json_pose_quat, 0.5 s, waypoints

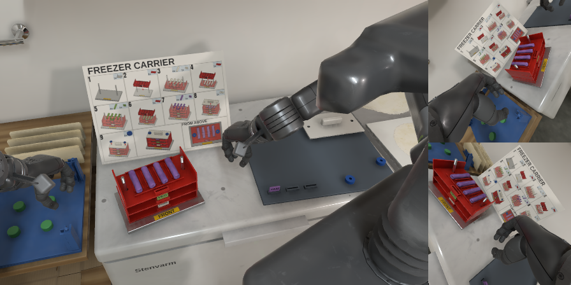R 424 -129 151, 1 -6 -100, 98 19 0, 17, tips 15 30 124, 23 61 125, 6 63 126, -10 40 66, -21 39 60. L 514 282 193, 0 -1 -100, -68 73 -1, 31, tips 15 -24 124, 23 -70 125, 6 -70 125, -10 -40 66, -21 -39 60. Base. Camera -43 246 782, 61 -39 -69, -54 -84 0
{"right": {"position": [0.424, -0.129, 0.151], "rotation": [0.024, 0.636, 0.771, -0.019], "gripper": 0.017, "thumb": [0.015, 0.030, 0.124], "index": [0.023, 0.061, 0.125], "middle": [0.006, 0.063, 0.126], "ring": [-0.010, 0.040, 0.066], "little": [-0.021, 0.039, 0.060]}, "left": {"position": [0.514, 0.282, 0.193], "rotation": [0.000, -0.368, 0.930, -0.003], "gripper": 0.031, "thumb": [0.015, -0.024, 0.124], "index": [0.023, -0.070, 0.125], "middle": [0.006, -0.070, 0.125], "ring": [-0.010, -0.040, 0.066], "little": [-0.021, -0.039, 0.060]}, "base": [0.000, 0.000, 0.000]}

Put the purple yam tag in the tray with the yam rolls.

{"right": {"position": [0.396, -0.178, 0.136], "rotation": [0.012, 0.745, 0.667, -0.011], "gripper": 0.013, "thumb": [0.015, 0.032, 0.125], "index": [0.024, 0.061, 0.126], "middle": [0.006, 0.061, 0.125], "ring": [-0.010, 0.041, 0.065]}, "left": {"rotation": [0.000, -0.368, 0.930, -0.002]}}
